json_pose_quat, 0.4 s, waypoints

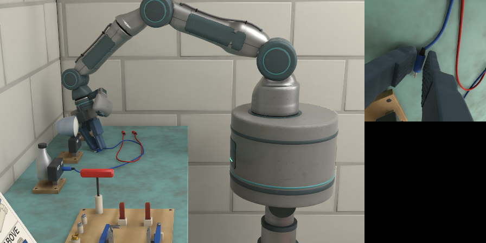R 622 -35 19, -35 15 -93, -85 36 38, 14. Base. Camera 199 1620 552, 8 -96 -26, -100 -8 0
{"arm": {"position": [0.622, -0.035, 0.019], "rotation": [0.107, 0.544, -0.817, -0.161], "gripper": 0.014}, "base": [0.000, 0.000, 0.000]}

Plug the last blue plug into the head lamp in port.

{"arm": {"position": [0.621, -0.035, 0.007], "rotation": [0.107, 0.544, -0.817, -0.160]}}
